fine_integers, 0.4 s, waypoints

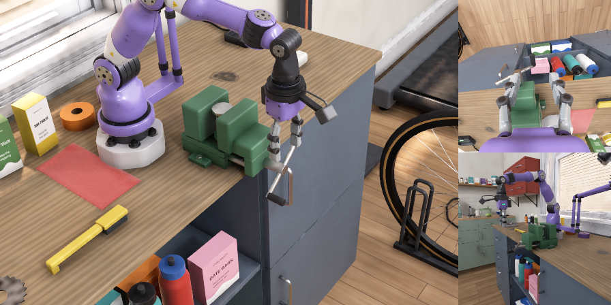R 375 54 1016, 0 0 -100, -8 -100 0, 45. Camera 882 -671 1697, -52 59 -61, 77 63 -6
37455,5354,101609,31388,-1292,-54,4546

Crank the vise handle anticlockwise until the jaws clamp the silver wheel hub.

done
